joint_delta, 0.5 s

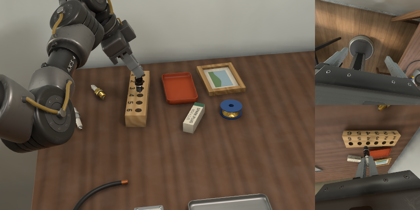R joints 25 32 7 81 -5 -98 67, 543 -630 110, 9 -49 -87, 98 18 0, 10. L joints 125 -9 -112 111 -52 23 -149, 385 -40 295, 0 0 -100, 0 -100 0, 110. Torso joints 805. Camera -471 -640 725, 82 -3 -58, -5 -100 -2

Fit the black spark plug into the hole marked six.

R416491555598508472480491 L500500499499500500499500
